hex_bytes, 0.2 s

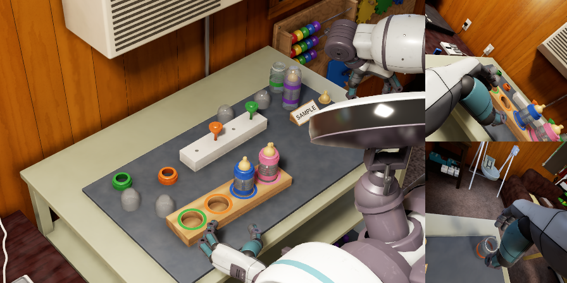R 452 1133 1496, 1 100 0, 98 -1 20, 77, tips 21 9 153, 30 107 154, 6 107 154. L 58 1176 1041, 4 23 97, 100 -1 -4, 69, tips 21 -13 153, 29 -102 155, 6 -102 155. Base. Camera 1269, 1 66 76, 100 -1 0

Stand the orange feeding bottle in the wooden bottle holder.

8008008008008008005998008008008008008008008008008008008008008008006A9800800800800800800800800800800800800
